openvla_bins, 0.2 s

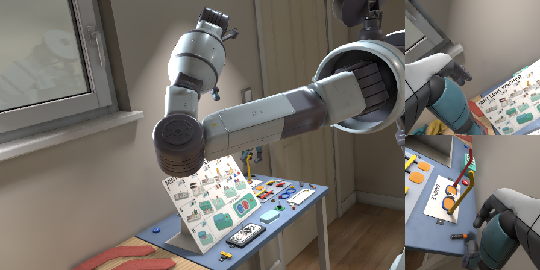R 265 157 2022, 7 96 26, -87 18 -45, 17, tips 24 32 133, 26 84 135, 9 54 93. L -8 -131 1266, 14 96 24, 72 7 -69, 119, tips 22 14 152, 30 -130 154, 6 -130 154. Base. Camera 740, -14 -96 -24

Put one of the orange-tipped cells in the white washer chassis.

128 141 133 128 122 126 36 128 128 128 128 128 128 128 128 128 128 128 128 128 128 128 255 128 128 128 128 128 128 128 128 128 128 128 128
